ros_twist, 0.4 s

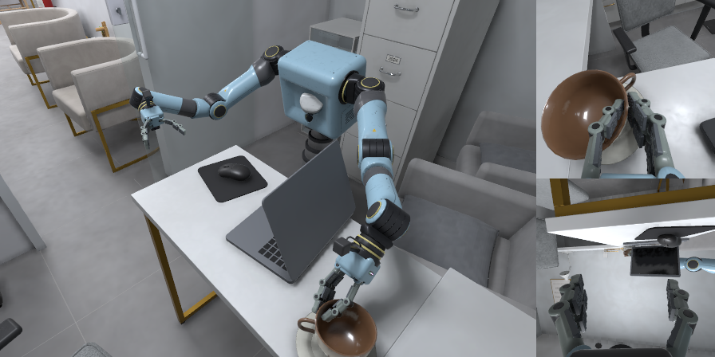R 716 -111 904, 14 96 -25, -99 15 1, 104. L 795 627 868, 79 1 -61, -15 -97 -20, 5. Camera 1110 785 1484, -54 -56 -63, -73 69 1

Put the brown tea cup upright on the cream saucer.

right_twist: {linear: {x: 0.000, y: 0.000, z: 0.000}, angular: {x: 0.00, y: 0.00, z: 0.00}}
right_gripper: {position: 0.104}
left_twist: {linear: {x: 0.003, y: -0.008, z: -0.021}, angular: {x: 0.00, y: 0.00, z: 0.00}}
left_gripper: {position: 0.000}
